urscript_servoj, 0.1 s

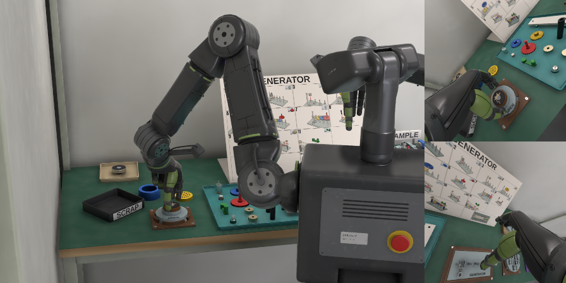R joints 114 9 -81 89 -103 96 -102, 477 46 996, 0 0 -100, 100 0 0, 96, tips 15 -12 123, 21 106 124, 4 106 125, -13 107 122, -28 104 102. L joints 152 12 110 131 86 56 43, 265 468 831, 0 -1 -100, -100 0 0, 54, tips 15 -12 124, 24 -81 125, 6 -82 125, -10 -40 66, -22 -39 59. Torso joints 232. Base. Camera -1287 89 1571, 92 16 -34, 17 -98 -1
servoj([1.9946, 0.1645, -1.4193, 1.5613, -1.7907, 1.6808, -1.7737]) # right
rq_move(0) # right
set_thumb([0.015, -0.012, 0.123]) # right
set_index([0.021, 0.106, 0.124]) # right
set_middle([0.004, 0.106, 0.125]) # right
set_ring([-0.013, 0.107, 0.122]) # right
set_little([-0.028, 0.104, 0.102]) # right
servoj([2.6457, 0.2075, 1.9197, 2.2797, 1.5030, 0.9789, 0.7523]) # left
rq_move(111) # left
set_thumb([0.015, -0.012, 0.124]) # left
set_index([0.024, -0.081, 0.125]) # left
set_middle([0.006, -0.082, 0.125]) # left
set_ring([-0.010, -0.040, 0.066]) # left
set_little([-0.022, -0.039, 0.059]) # left
set_torso([0.232])
set_base([0.000, 0.000, 0.0000])

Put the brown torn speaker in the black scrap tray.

servoj([1.9947, 0.1657, -1.4191, 1.5625, -1.7907, 1.6809, -1.7735]) # right
servoj([2.6455, 0.2355, 1.9394, 2.2829, 1.5238, 0.9524, 0.7195]) # left
rq_move(112) # left
set_index([0.024, -0.082, 0.125]) # left
set_ring([-0.010, -0.040, 0.065]) # left
set_little([-0.021, -0.039, 0.059]) # left
